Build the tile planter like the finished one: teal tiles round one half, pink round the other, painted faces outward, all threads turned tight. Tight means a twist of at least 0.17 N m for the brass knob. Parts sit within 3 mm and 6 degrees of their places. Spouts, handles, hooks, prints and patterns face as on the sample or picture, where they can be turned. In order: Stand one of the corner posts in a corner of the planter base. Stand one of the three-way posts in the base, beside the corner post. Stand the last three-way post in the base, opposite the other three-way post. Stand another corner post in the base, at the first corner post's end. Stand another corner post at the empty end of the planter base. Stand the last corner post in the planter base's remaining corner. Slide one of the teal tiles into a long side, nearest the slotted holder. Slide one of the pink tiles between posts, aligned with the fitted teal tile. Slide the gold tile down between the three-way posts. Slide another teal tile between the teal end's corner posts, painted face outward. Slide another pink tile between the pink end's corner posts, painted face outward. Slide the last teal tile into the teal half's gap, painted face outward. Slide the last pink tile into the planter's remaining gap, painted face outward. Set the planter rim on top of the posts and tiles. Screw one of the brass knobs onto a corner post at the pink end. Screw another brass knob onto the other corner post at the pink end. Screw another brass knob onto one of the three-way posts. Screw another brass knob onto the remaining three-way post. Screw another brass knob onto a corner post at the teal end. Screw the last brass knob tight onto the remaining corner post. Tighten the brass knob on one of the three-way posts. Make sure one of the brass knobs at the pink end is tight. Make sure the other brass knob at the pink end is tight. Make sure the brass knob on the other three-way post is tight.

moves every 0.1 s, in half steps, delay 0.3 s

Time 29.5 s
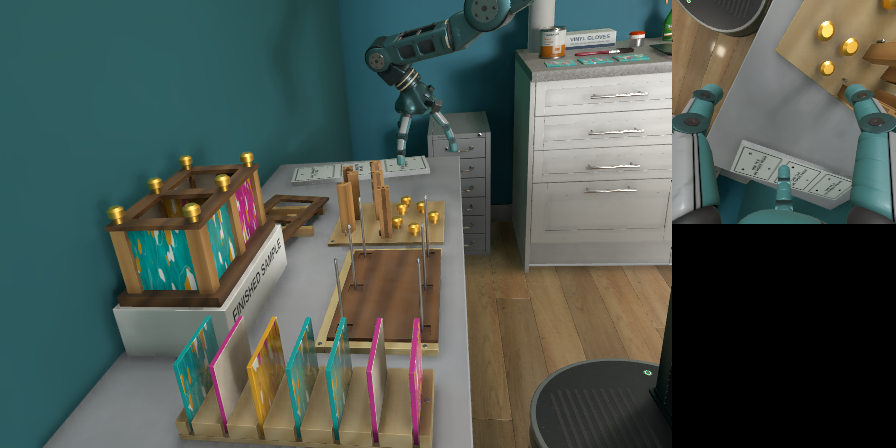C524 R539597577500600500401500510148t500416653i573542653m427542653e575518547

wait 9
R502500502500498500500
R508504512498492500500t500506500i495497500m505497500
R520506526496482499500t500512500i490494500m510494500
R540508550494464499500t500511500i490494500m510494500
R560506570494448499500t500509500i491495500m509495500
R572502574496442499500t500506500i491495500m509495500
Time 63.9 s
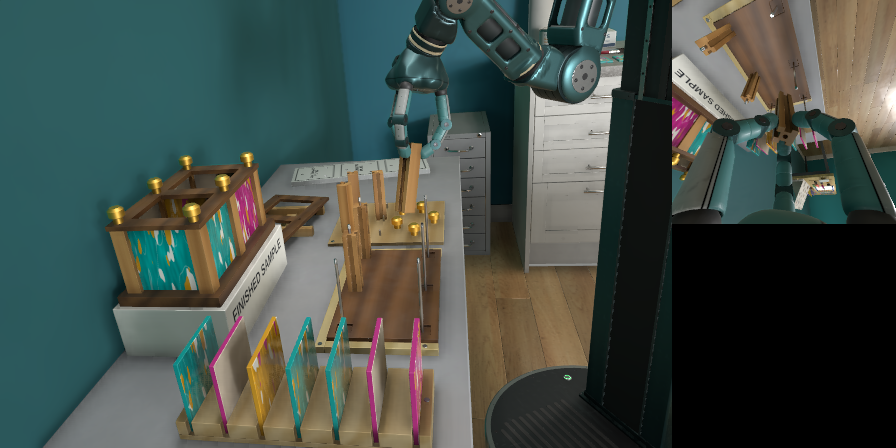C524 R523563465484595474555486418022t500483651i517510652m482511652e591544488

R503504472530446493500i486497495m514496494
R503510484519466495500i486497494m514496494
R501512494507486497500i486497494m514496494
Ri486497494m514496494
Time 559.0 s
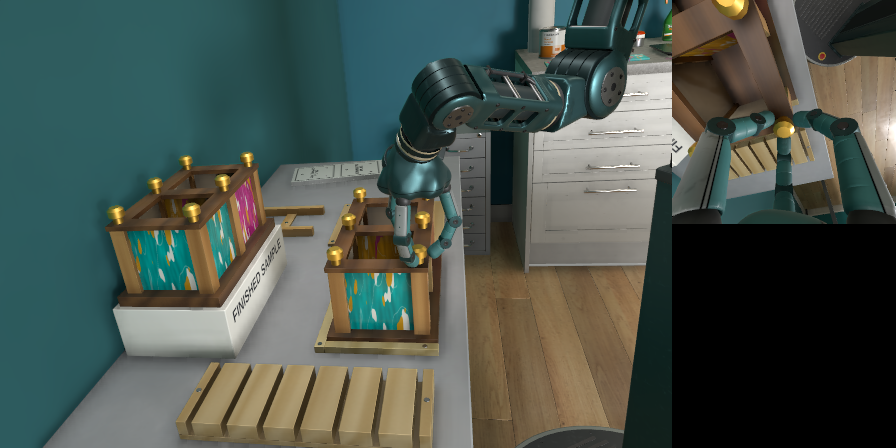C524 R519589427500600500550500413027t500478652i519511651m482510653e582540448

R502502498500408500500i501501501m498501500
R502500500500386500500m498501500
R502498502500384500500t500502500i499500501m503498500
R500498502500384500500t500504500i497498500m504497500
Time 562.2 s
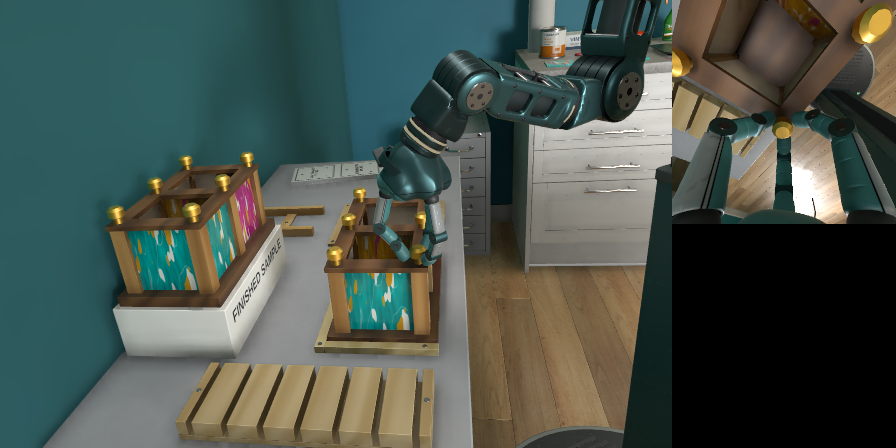C524 R519589427501600500600499501023t500479652i516510652m483510652e593545456

R498500500500618502500t500508497i492495496m510494495
R498500500502618500500t500502499i498499499m502499499
R498498500502596500500t500498500i501501500m498501500
R498498500500516500500t500497500i502501500m498501500
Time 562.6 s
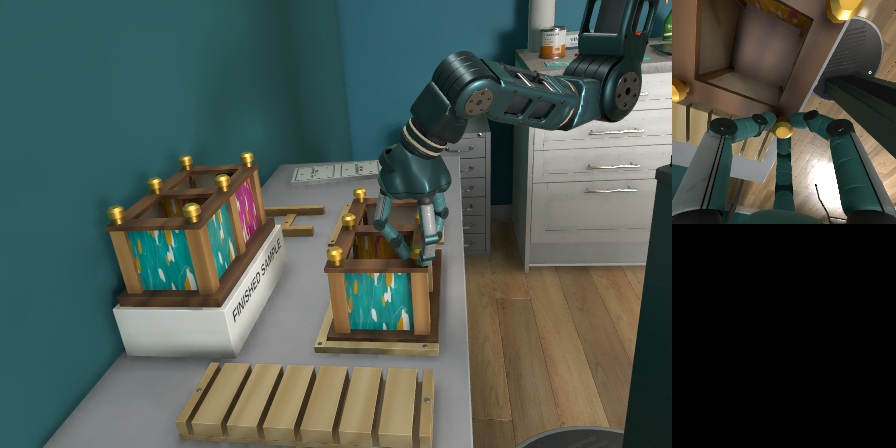C524 R519589427501600499591499458020t500481652i515509651m484509652e591544454

R500500500500434500500t500497500i502501500m498501500
R502500502500390500500i502501500m497501500
R502500502500382500500t500503501i501501501m502499501
R502500502500384500500
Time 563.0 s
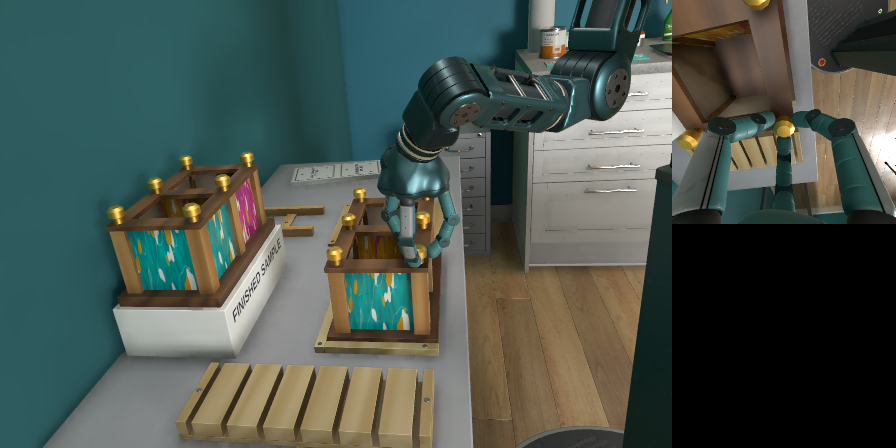C524 R519589427500600500569499427025t500478652i518510652m482510652e585541449

R500500500500404502500t500504500m503498500
R498500500500484502500t500502498i496497498m503498498
R500500500500566500500t500506497i491495496m508496496
R500500500500608500500t500507497i489494495m510495495
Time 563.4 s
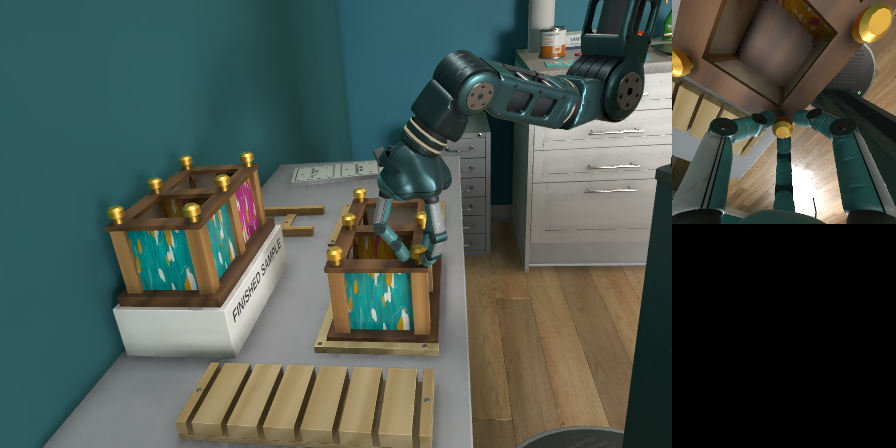C524 R519589427501600500600499500025t500479653i519511653m483510653e593545456

R500498500500618500500t500504498i495497498m505497497
R500498500500618500500t500501500i501500500m501500500
R498498500500608500500t500499500i502501500m499501500
R498498502502566500500t500498500i503502500m498501500
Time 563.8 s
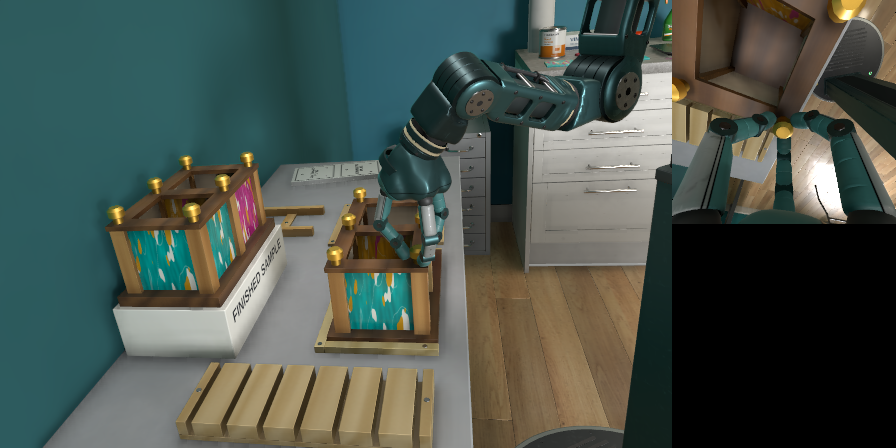C524 R519589427501600500591499458021t500480652i515509651m484509652e591544454

Rt500497500i503502500m498501500
R502500500500504500500m497501500
Rm497502500
Rt500499500i501501501
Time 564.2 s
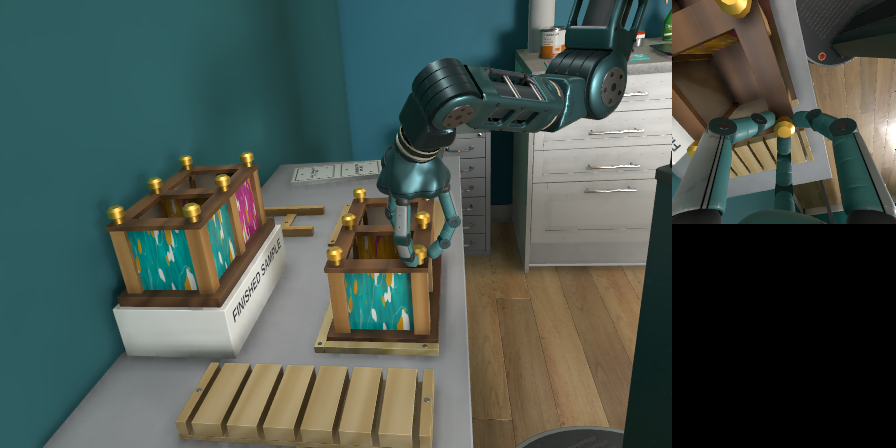C524 R518589427500600500550500414025t500479652i518511652m482510652e583540448

R500500500500488500500
R500500500500448500500t500499500i501501501
R502500500500408498500
R502500500500388500500
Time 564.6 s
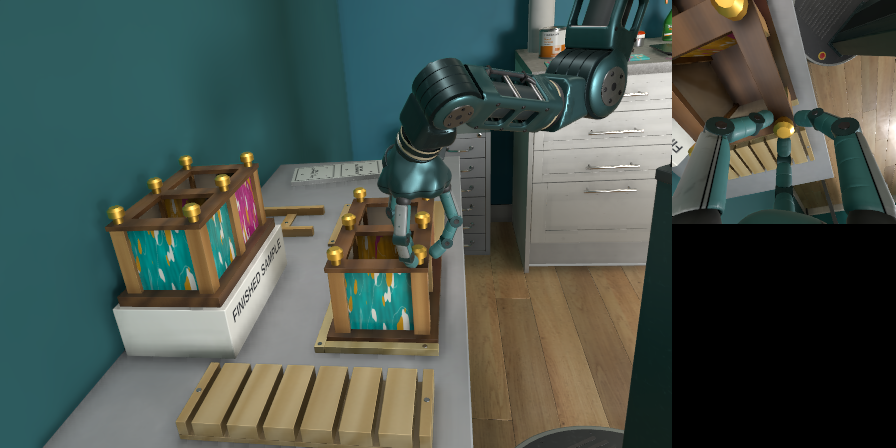C524 R519589427500600500550500414031t500476652i520512652m479512652e582540448

R502500500500382502500t500503500i497498500m503499500
R502500502500382502500t500504500i495497500m504498500
R498498502500404502500t500504500
R498500502500486500500t500501500i499499500m501500500
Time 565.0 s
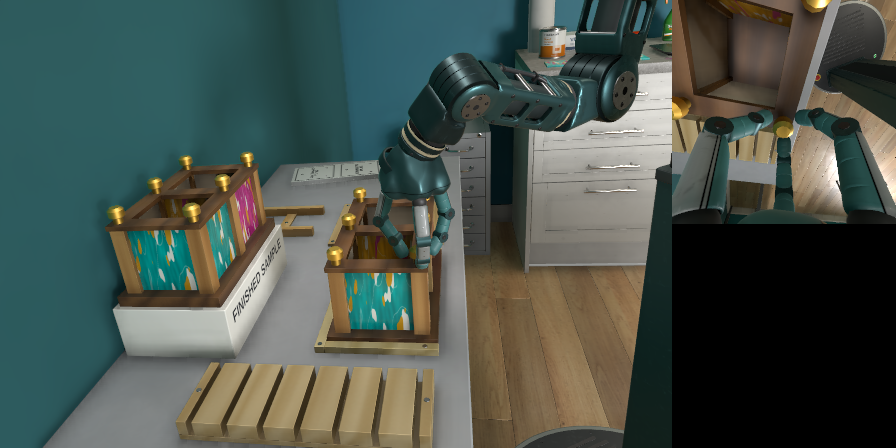C524 R519589427501600500592499461032t500476652i521512653m479512652e589543452

R500500500500566500500t500504498i494497497m505497497
R500500498500608500500t500510496i487493493m513493494
R500500498500618500500t500512495i486492492m514492493
R500498500500618500500t500507497i492495496m508495496
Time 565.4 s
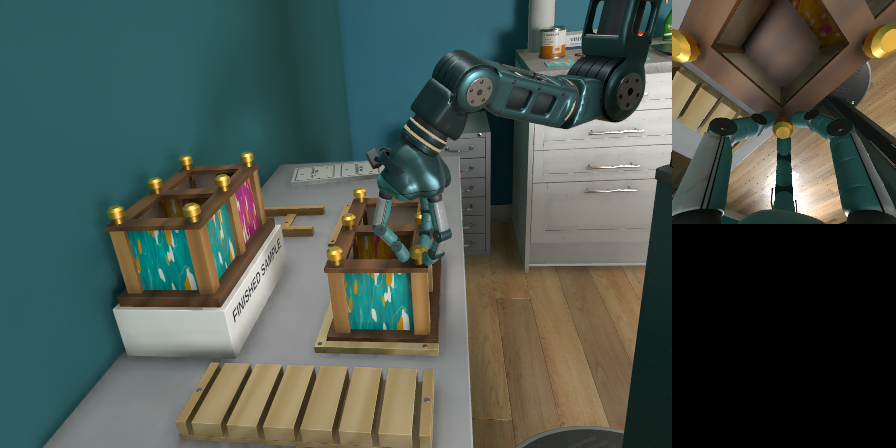C524 R519589427501600500600499497024t500479652i517510653m482510652e594545457

R498498500502596500500t500500499i501500499m500500499
R500498500502516500500t500495501i506504501m495503501
R500498500500434500500t500495501i507504501m495503501
R502500502500390500500t500495501i506503501m495503502
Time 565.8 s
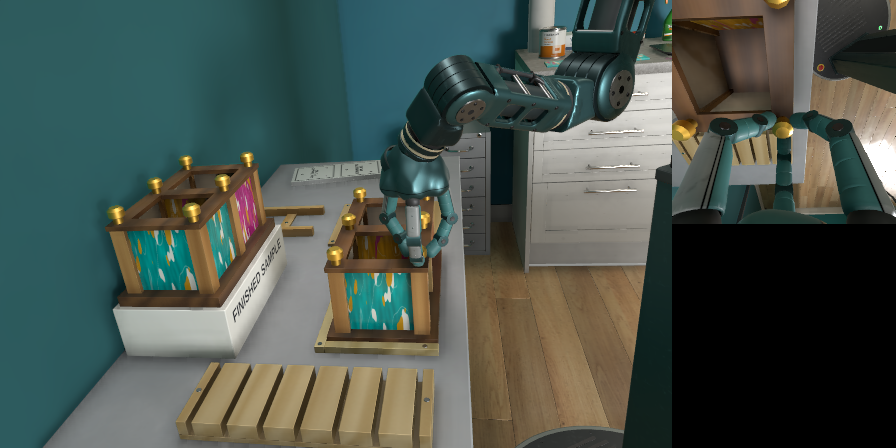C524 R519589427500600499567499426020t500480652i515509651m484509651e587542451

R502500502500382500500t500503500i498499501m502499501
R502500502500384500500t500505500i496498500
R498500500500404502500i495497500m505497500
R498500500500484502500t500502499i497498498m503498498
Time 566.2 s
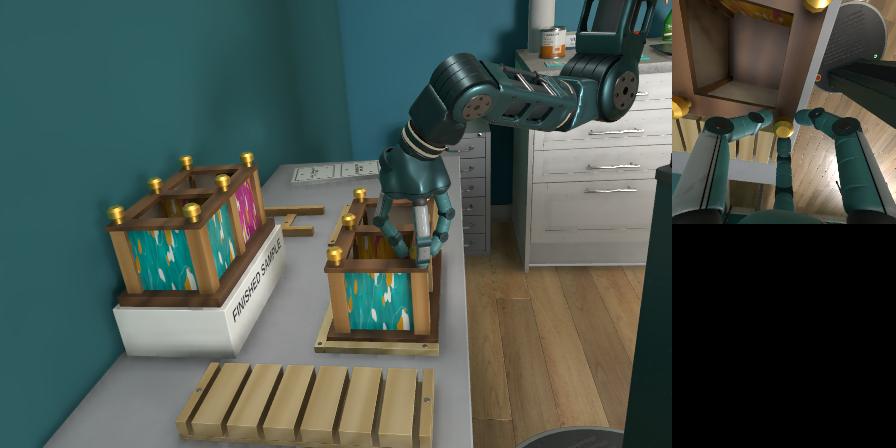C524 R519589427501600500592499461033t500475653i522513652m479512653e589543453

R500500500498566500500t500506496i492495495m509495495
R500500500500610500500t500506497
R500498500500618500500t500505498i495497497m506497497
R500498500502618500500t500501500i499500500m501499500
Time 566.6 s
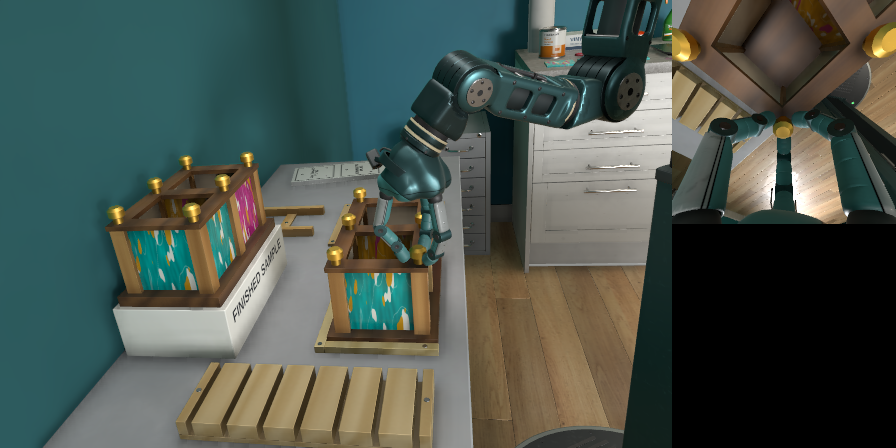C524 R519589427500600500600500498023t500479652i517510652m483510652e594545457

R498498502502596500500t500499501i502501501m498501501
R500498502500516500500t500498500i503502501
R500498500500434500500t500497500m497501500
R502500500500390500500i502501500
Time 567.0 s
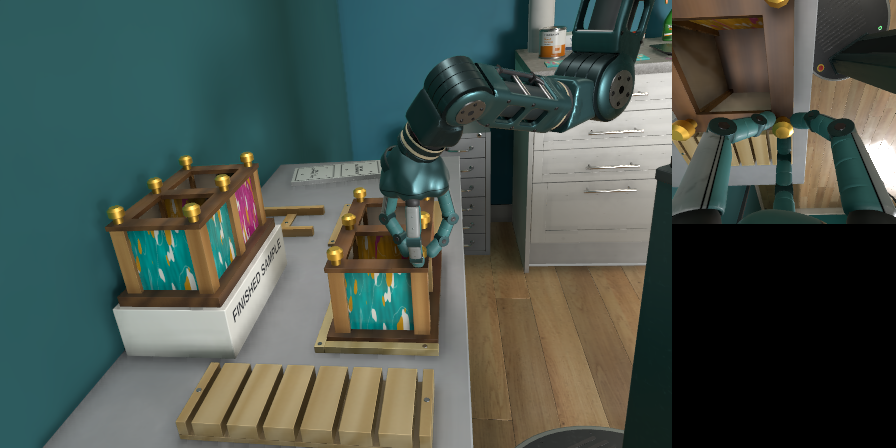C524 R519589427500600500567500425022t500479652i516509651m484509652e587542451

R502500500500382500500t500503500i499499501m502499500
R502500502500382500500i497498501
R498498500500404502500t500504500
R498500500498484502500t500502499i498499499m502499499
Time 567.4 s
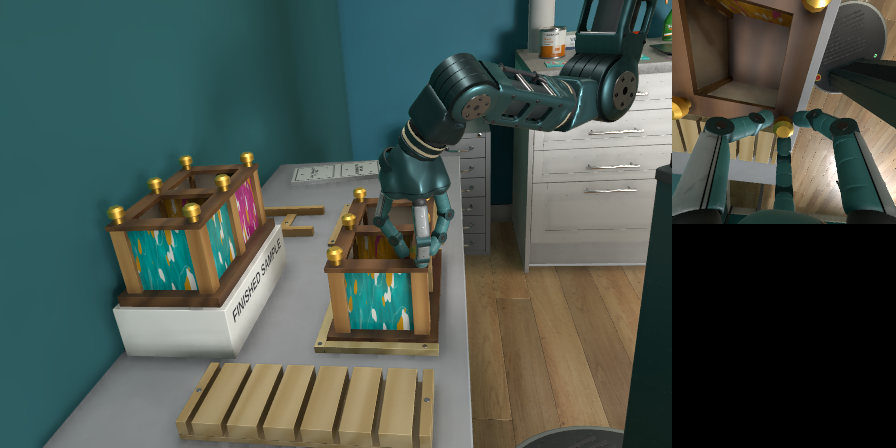C524 R519589427501600500592499461028t500476652i519511652m481511652e589543452

R500500500498566500500t500506497i492496495m509495495
R500500500500610500500t500511495i486492492m514492492
R500500500502618500500t500507497i491495495m509495495
R500498500502618500500t500502500i499499500m502499500
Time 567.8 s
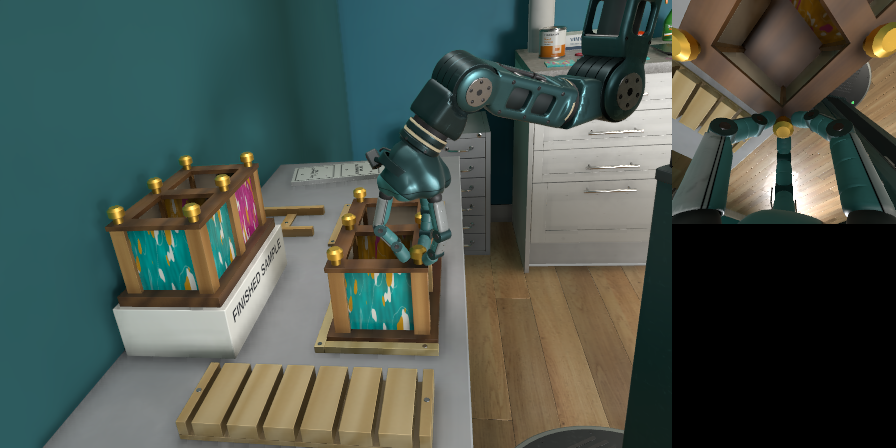C524 R519589427501600500600499498023t500479652i516509652m483510652e594545457

R500498500502598500500t500499500i502501501m498501501
R500498500500516500500t500498500i503502501m498501501
R500500500500434500500t500497500i503502500m497501500
R502500502500390500500t500497500i503502500m497502500
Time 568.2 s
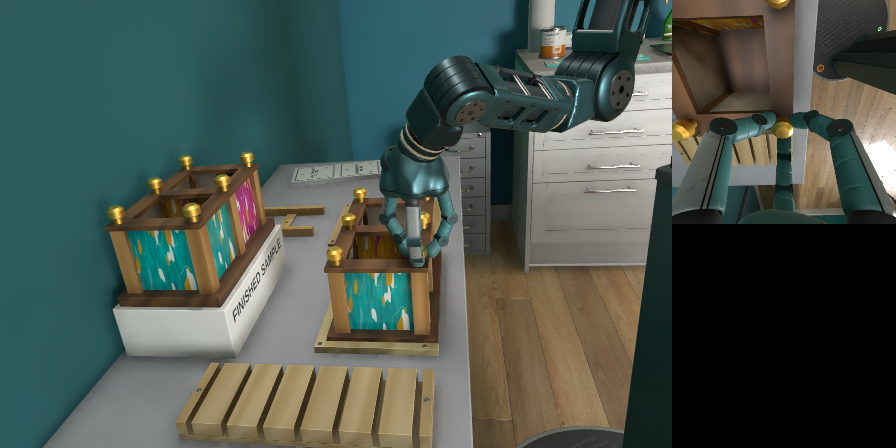C524 R519589427500600500567499426022t500480652i516509652m484510652e587542451

R502498502500382500500t500503500i498499500m502499500
R500498500498384502500t500505499i494497498m506496498
R498500500498406502500t500513495i484491492m517490492
R498502500500484502500t500501500i499500500m501500500
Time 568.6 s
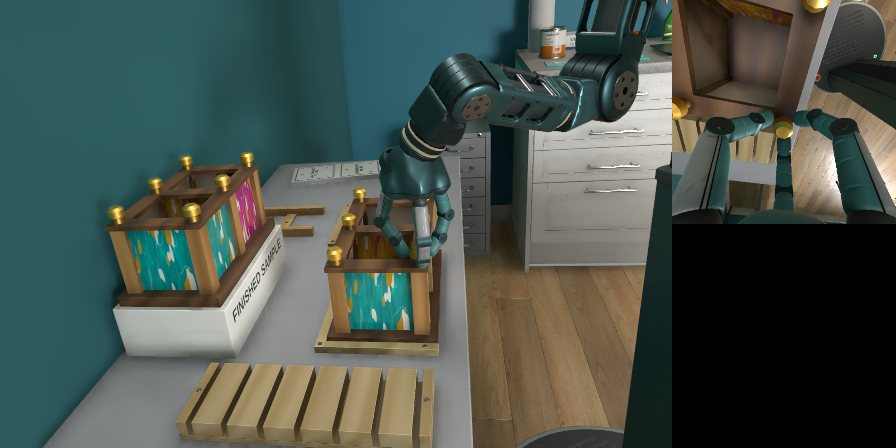C524 R519589427501600500592499461029t500476652i519511652m481511652e589543453

R500500500500566500500t500508497i491495496m508495496
R500500500500610500500t500514493i483490490m517490490
R498500500502618500500t500513494i485492492m515491492
R498500500502618500500t500503499i497498499m504498499
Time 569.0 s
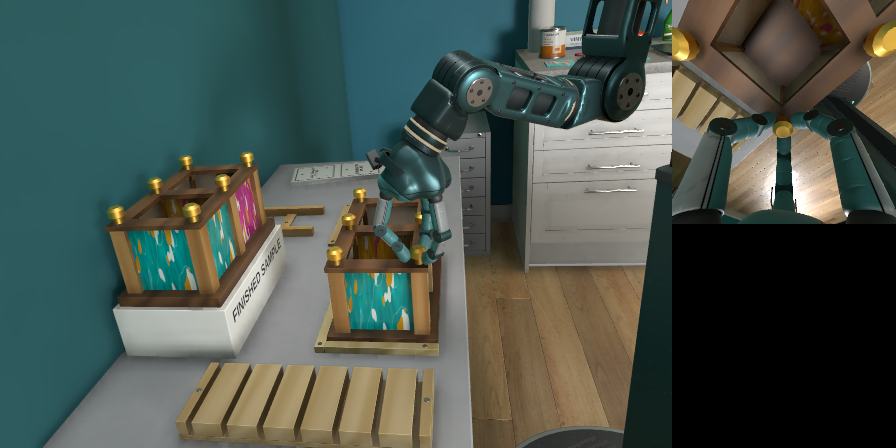C524 R519589427500600500600500498021t500480652i516509651m484509652e594545457

R500500502502608500500t500498500i502501500m499501500
R500500502500566500500t500498500i502501500m498501500
R500500502500526500500t500497500i503502500m498501500
Rm498501500
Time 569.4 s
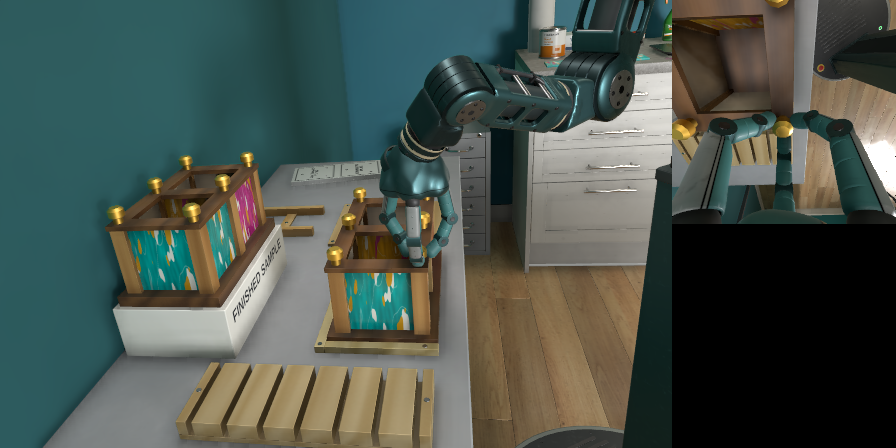C524 R519589427500600500566500425021t500480652i515509651m485509652e587542450

hold
hold
R500500500500490500500
R500500500500452500500i501501500m499501500
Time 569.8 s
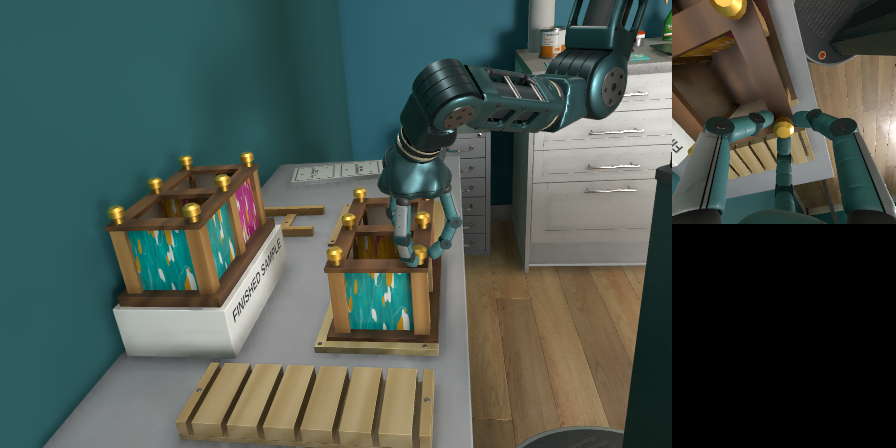C524 R519589427500600500550500413027t500477652i518511652m482511652e583540448

R500500500500412498500m498501500
R502498502500388500500i502501500
R502498502500384500500t500502501i499500501m502499501
R502498502500382502500t500504501i497499501m503498501
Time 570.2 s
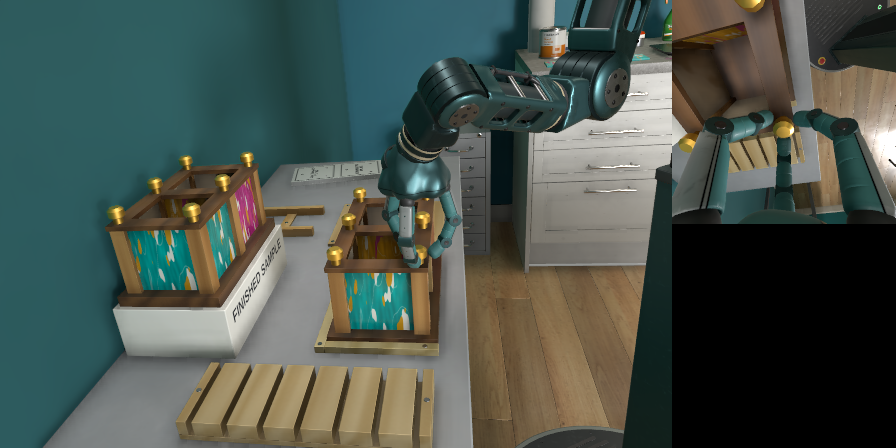C524 R519589427500600500568500426029t500476652i519511652m481511652e584541449

R498498502500398502500t500505500m504498500
R498500502500476502500t500502499i499500499m502499499
R500500500500560500500t500504497i496498497m505497497
R500500498500608500500t500506497i493496496m509495496
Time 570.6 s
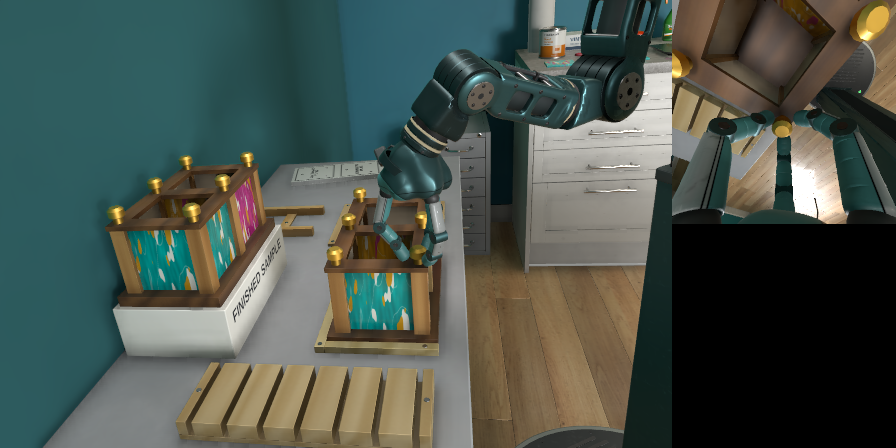C524 R519589427500600500600500499026t500478653i519511653m482511653e593545456

R500500500500618500500t500505498i495497498m506497497
R500500500500618500500t500501500i500500501m501500500
R498498502500602500500t500499501i502501502m498501501
R498500502502526500500t500498501i503502501m498501501
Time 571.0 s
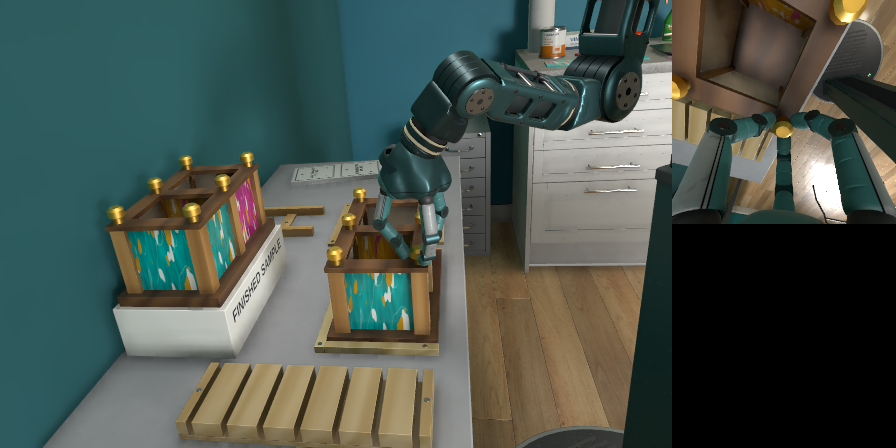C524 R519589427501600500592499460021t500480652i516509650m484509652e591544455

R500500500500440500500t500497500i503502500m497501500
R502500500500392500500t500497500i503502500m497502500
R502498502500382500500t500504500i498499501m503498500
R502500500500382500500t500504499i497498499m505497498
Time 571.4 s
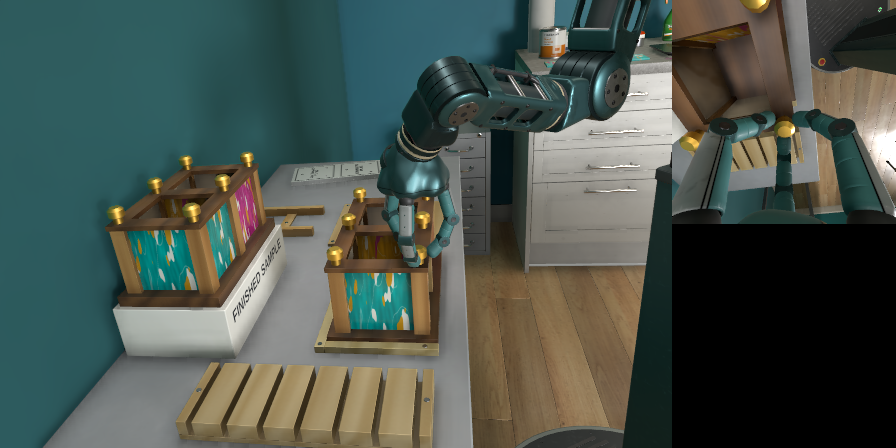C524 R519589427500600500567500426026t500479653i518510652m482510653e584541449

R500500500500398502500t500511496i487493494m514492494
R498500500500476502500t500501500i498499500m501500500
R500500500500560500500t500505498i497498499m504497498
R500500500500608500500t500510496i491495496m511494495
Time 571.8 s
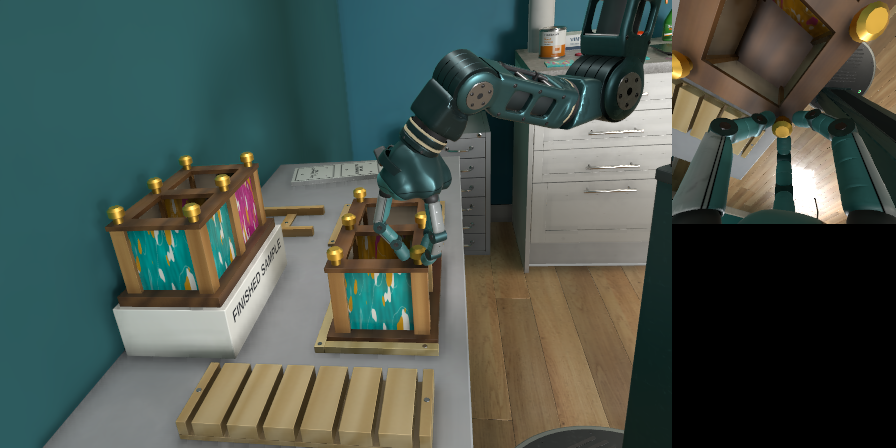C524 R519589427501600500600499499023t500479653i517510652m483510652e592544456

R500500500500618502500t500510496m511494495
R500500500500618500500t500503499i497499499m503498499
R498500502500602500500t500499500i501501500m499501500
R500498502502524500500t500498500i502501500m498501500
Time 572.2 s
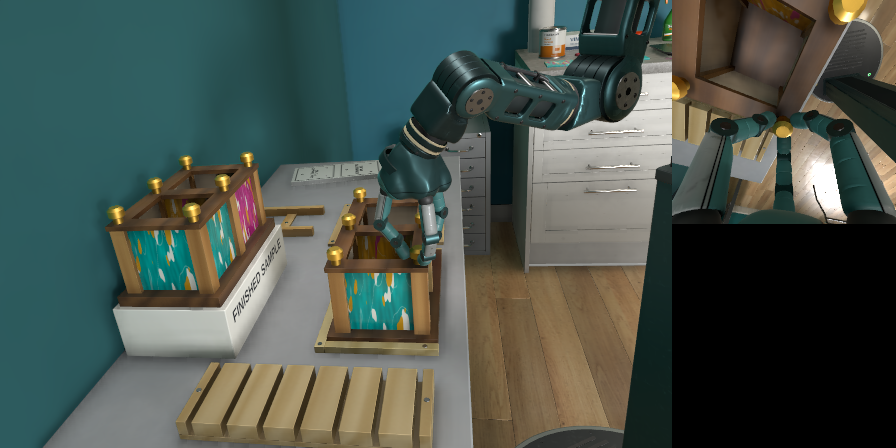C524 R519589427501600500592499460020t500481652i515509651m484509652e591544455

R500500502502440500500t500497500i502501500m498501500
R502500500500392500500t500496500i502501500m498501500
R502500502498384500500t500503500i502501501m502499500
R500498500498382500500t500504499i497499499m504498499
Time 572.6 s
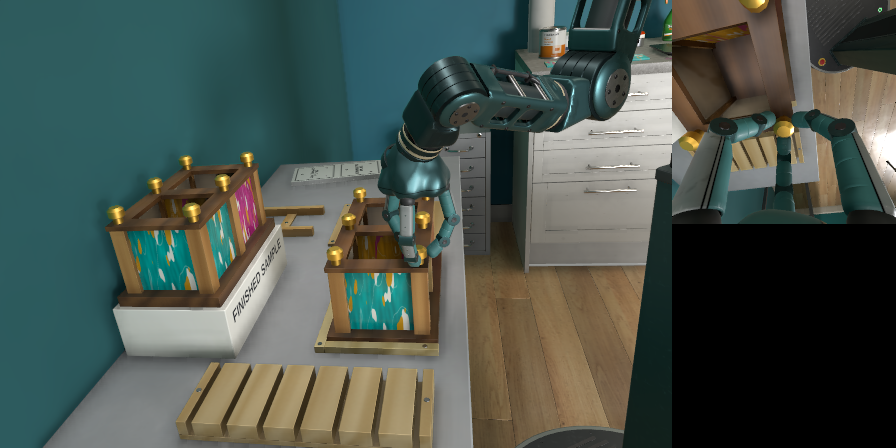C524 R519589427500600500568500426024t500479652i517510652m482510652e585541449

R498498500500398502500t500511496i488493495m512493494
R498500500500474502500t500499500i497499501m499500501
R500500500500560500500t500507497i495497497m508495496
R500500500500608500500t500512495i488493493m515491492
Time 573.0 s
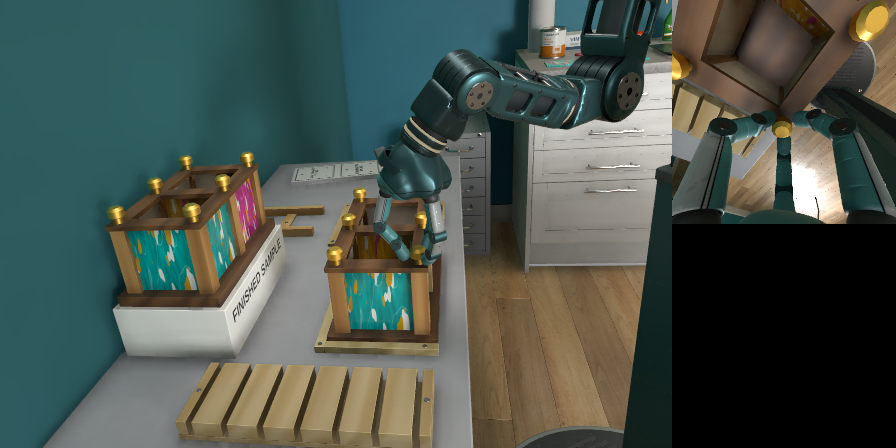C524 R519589427501600500600499499023t500479652i517510651m483510652e593545456

R500500500500618500500t500510496i490494495m512493494
R500500500502618500500t500502499i497499499m503498499
R498500500502602500500t500498500i501501501m498501500
R498500502502524500500t500497501i502501501
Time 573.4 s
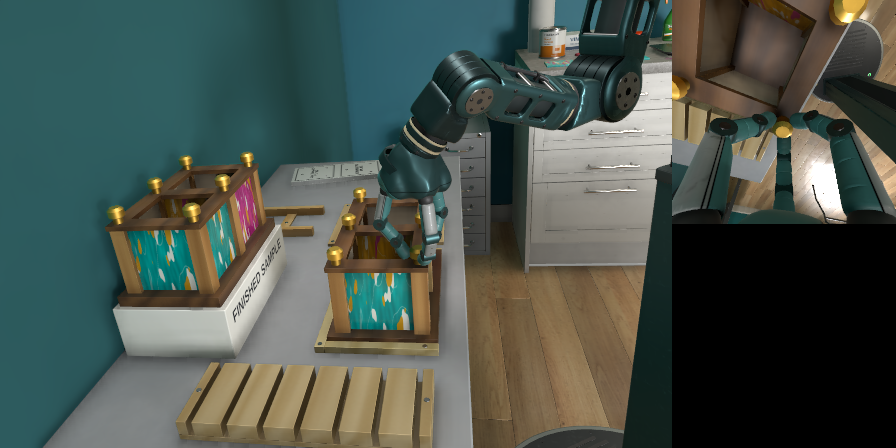C524 R519589427501600499592499460020t500481652i515508651m484509652e591544455

R500500502500440500500t500497500i502501500m497501500
R502500502500394500500t500497500i502501500m497502500
R502498500500384500500t500503500i501500500m501499501
R500500500498382500500t500503499i497498499m503498499
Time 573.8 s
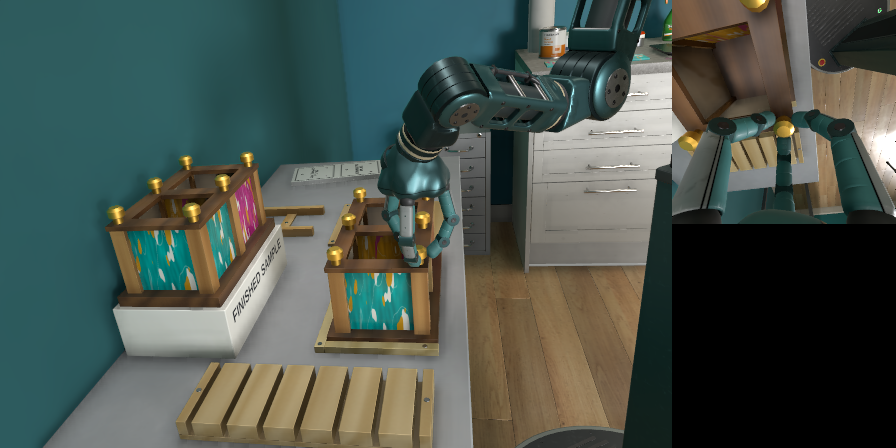C524 R519589427500600500568500427025t500478652i517510652m482510652e584541449

R498500500498398502500t500510496i488493494m512493494
R498500500500476502500t500499500i498499500m502499500
R500500500500560500500t500505499i496497498m506497498
R500498500500606500500t500511495i487493493m514492493
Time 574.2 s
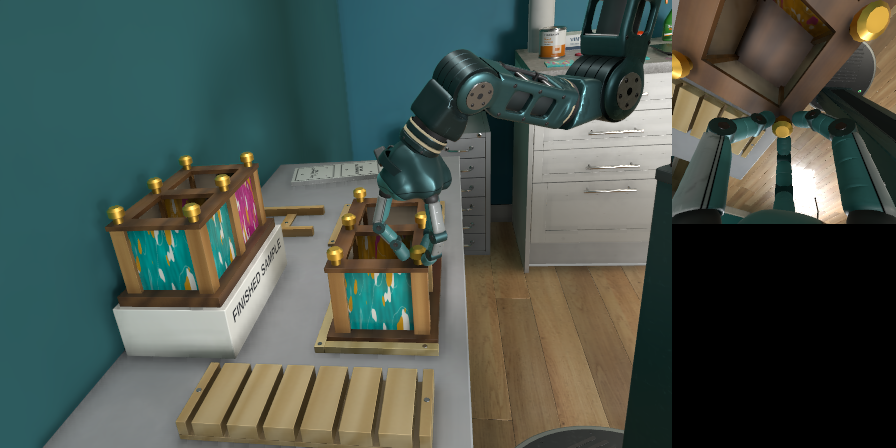C524 R519589427501600500600499499023t500479652i516510652m483510652e593544456

R500500500500618500500t500512495
R498500500502618500500t500503498i496498498m504498498
R498498500502610500500t500498500i502501500m498501500
R498498502502570500500t500497500i502501500m498501500
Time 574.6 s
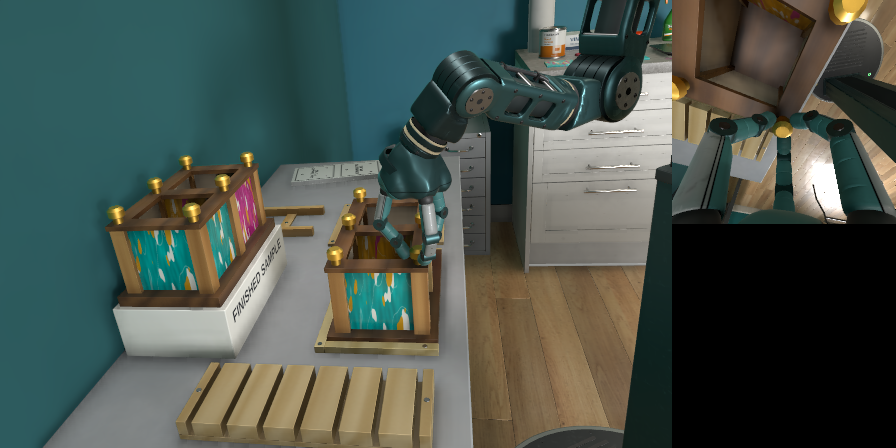C524 R519589427501600499592499460020t500481651i514508651m484509651e591544455

R498498502500530500500t500497500i503501500m497501500
hold
R502500500500500500500t500499500
R502500500500490500500
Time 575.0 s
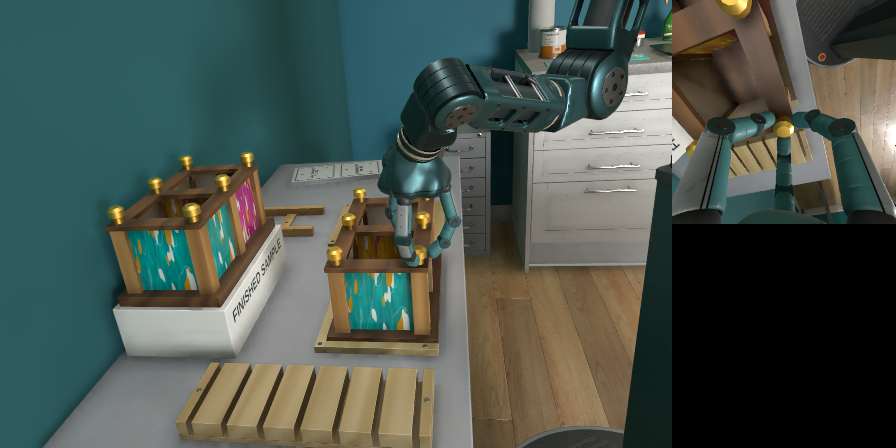C524 R519589427500600500551500414025t500478651i517510651m482510652e583541448

R502502498500452500500i502501501m499501501
R500502500500412498500t500499501
R500500502500388500500i503501501
R500498502500384500500t500501501i499499501m502499500
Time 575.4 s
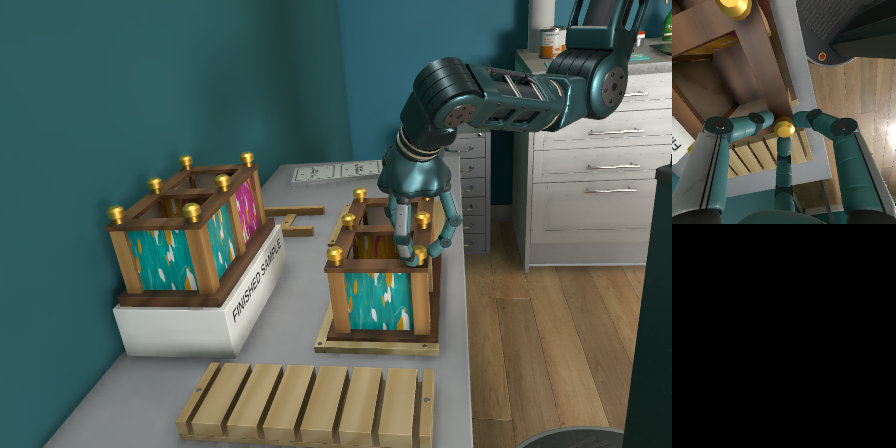C524 R519589427500600500555500416028t500477651i518510651m481511652e583541448

R502500502500384502500t500504500i497498500m504498500
R500500500500398502500t500505500i496498500m504497500
R498500500500474502500t500502499i497499499m502499499
R498500500500560500500t500507497i491495496m509495496
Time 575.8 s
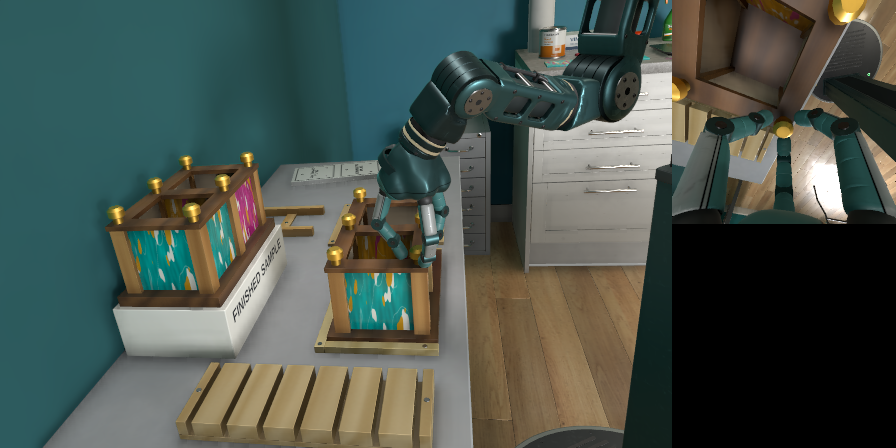C524 R519589427501600500598499479029t500477653i519511652m481511652e591544454

R500500500500608500500t500511495i486492493m515491492
R500498500500618500500t500506497i492496496m508495496
R498498500500618500500t500501499i499499499m502499499
R498498502500602500500t500498501i502501501m498501501
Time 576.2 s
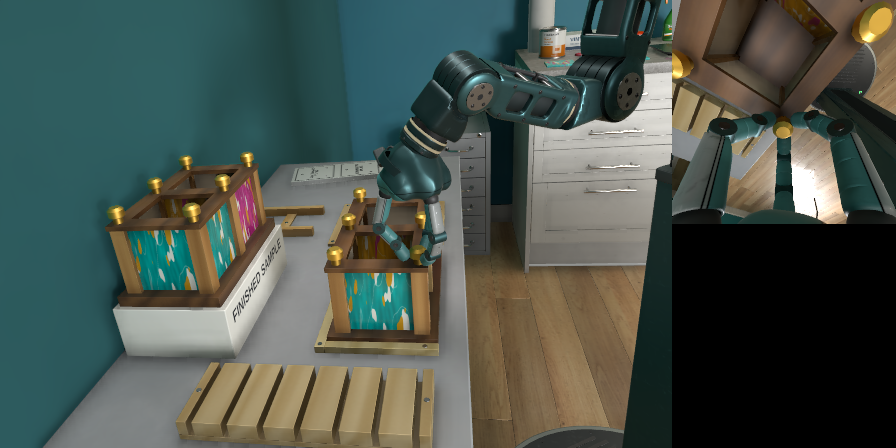C524 R519589427501600500598499480021t500480652i515509651m484510652e593545456

R498498502502526500500t500498501i503502501m498501501
R500498500502440500500t500497500m497501500
R502500500500392500500i502501500m497502500
R502500502500384500500t500503500i499500500m503498500
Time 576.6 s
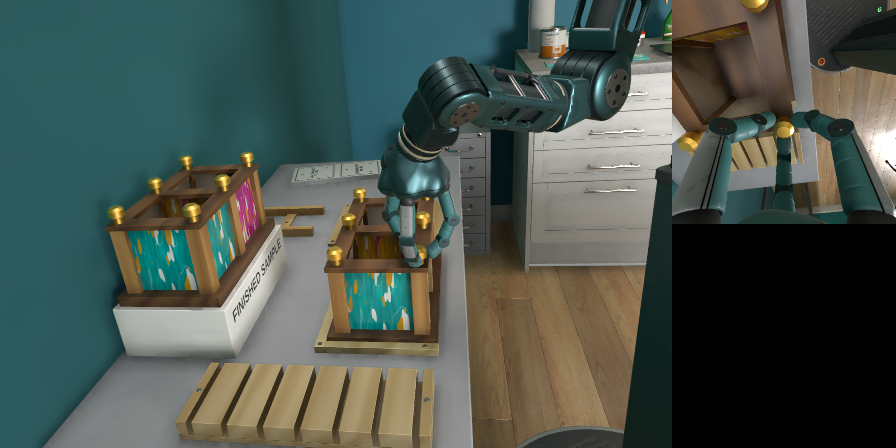C524 R519589427500600499559499419024t500479652i517510652m482510653e585541449

R502500502500382500500t500503500i496498499m505497499
R500500500498398502500t500509497i487493494m514492494
R498500500498474502500t500501500i499500500m501499499
R500500500500560500500t500506498i495497498m508496497
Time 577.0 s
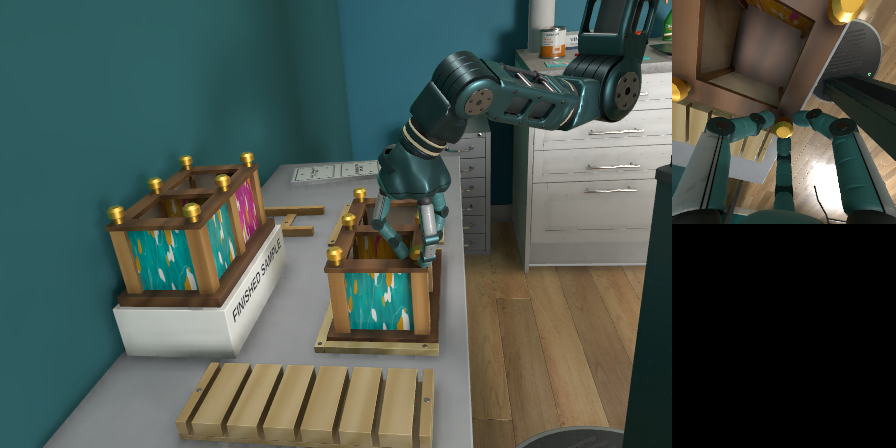C524 R519589427501600501598499478026t500479652i518511652m482511653e591544454

R500500500500608500500t500509496i491495495m512493494
R500500500500618500500t500507497i493496496m509494495
R498500500502618500500t500502499i498499499m502499499
R498498500502602500500t500499500i501501500m499501500
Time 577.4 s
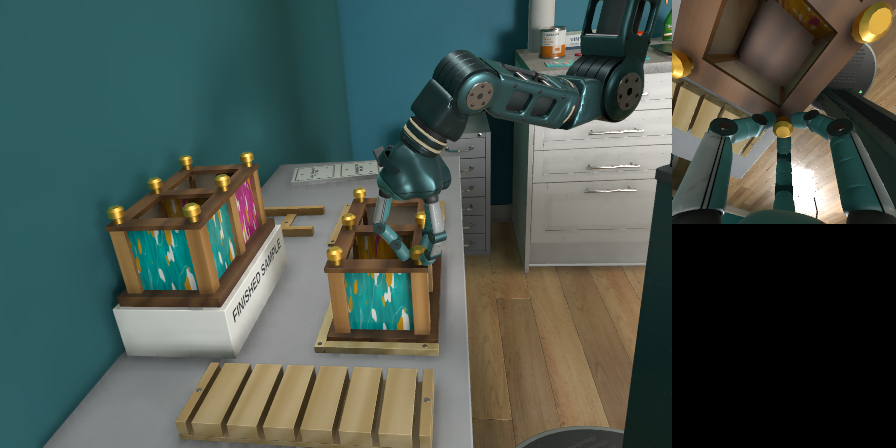C524 R519589427501600500598499480021t500480652i515509652m484509652e593545456

R498498500500526500500t500498500i502501500m498501500
R500500502500440500500t500497500i502501500m498501500
R502500502500392500500t500496500i502501500m497502500
R502500502500384500500t500502501i501501501m502499500
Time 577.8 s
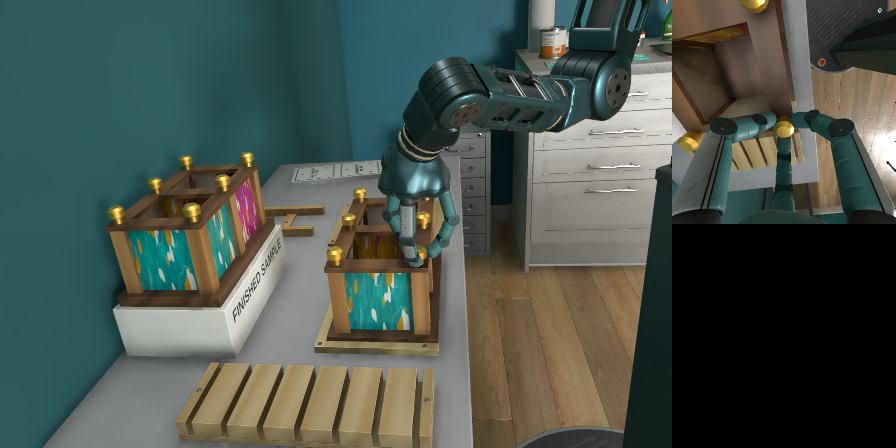C524 R519589427500600500559500419023t500480652i517510652m483510652e585541449

R500500500500384500500t500502500i498499500m504498499
R498500500500398502500t500510496i488493495m513493494
R498500500500474502500t500501500i497498500m500500501
R500500502500560500500t500505498i496497498m506497497
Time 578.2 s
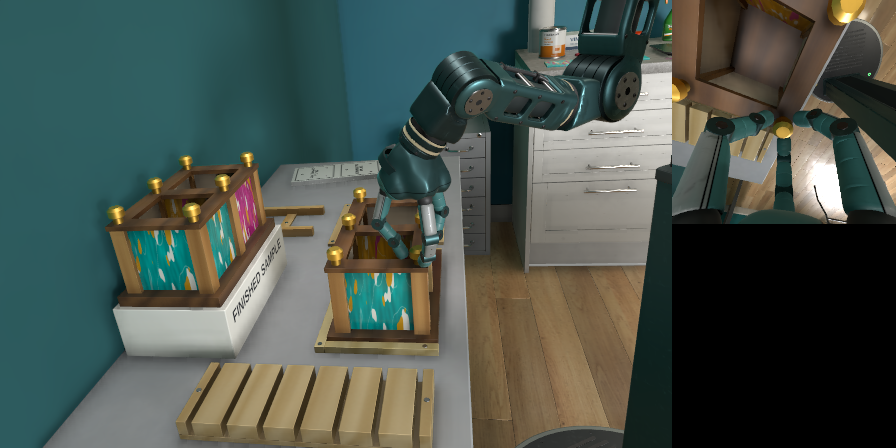C524 R519589427501600500598499478027t500478652i519511652m482511652e591544454

R500498500500608500500t500510496i489494494m514492493
R500500500500618500500m513492493
R498500500500618500500t500503499i497498499m504498499
R498498500500602500500t500498501i501501501m498501501
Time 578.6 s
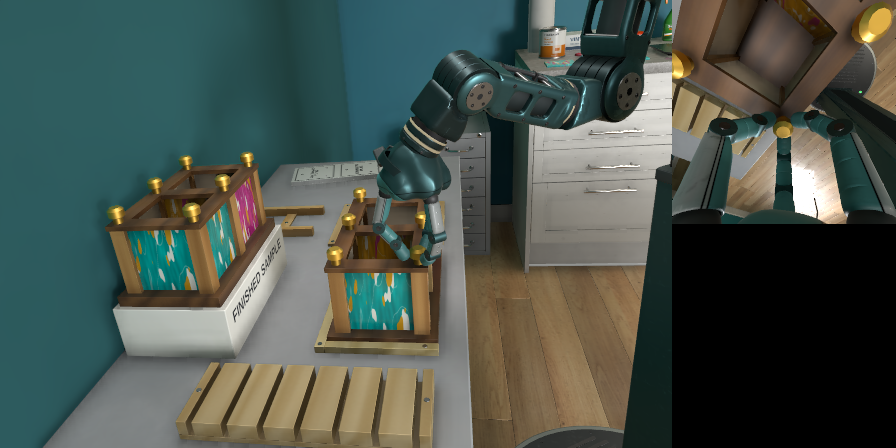C524 R519589427501600500598499480021t500481652i516509652m483510652e593545456

R500498502502524500500i502501501
R500500502500438500500t500497500i502501500m497502500
R502502500500392500500t500497500i502501500
R502500500500384500500t500503500i501500500m502499500
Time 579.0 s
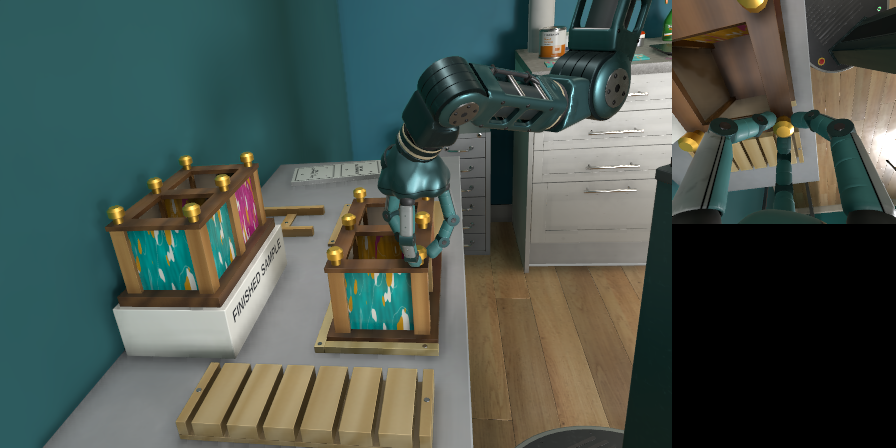C524 R519589427500600499559499419023t500480652i517510652m483510653e584541449

R500498500500384500500t500505499i495497498m506496498
R498498500500398502500t500512495i486492493m515491493
R498500500500474502500t500501500i500500501m501500500
R500500502500560502500t500505498i496497498m507496497
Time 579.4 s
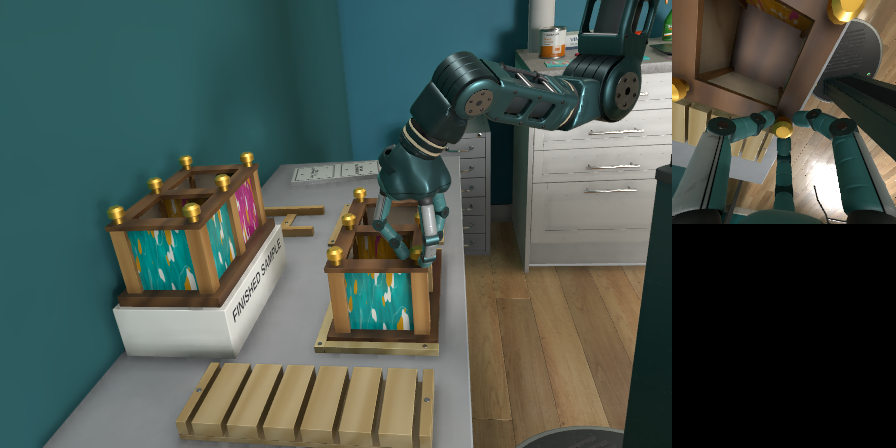C524 R519589427501600500598499479025t500479652i518511652m482511653e591544454

R500500500500608500500t500509496i491495495m511493494
R500502500500618500500t500507497i492495496m509495495
R500500502500618500500t500502499i498499499m503498499
R500500502500610500500t500499501i501501501m499501501
